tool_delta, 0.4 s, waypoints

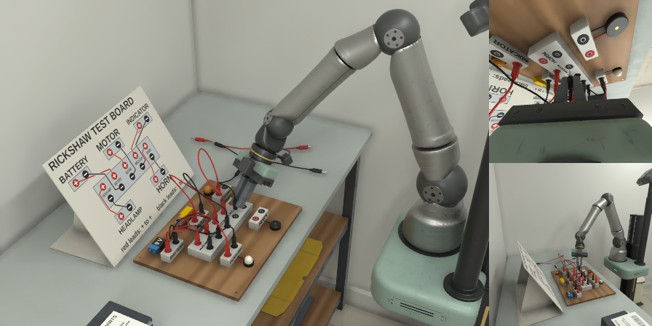R -33 966 1245, -47 81 -36, 62 0 -79, 10. Camera 1048, -1 56 83, 100 2 0

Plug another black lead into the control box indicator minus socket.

R504499504500500500490
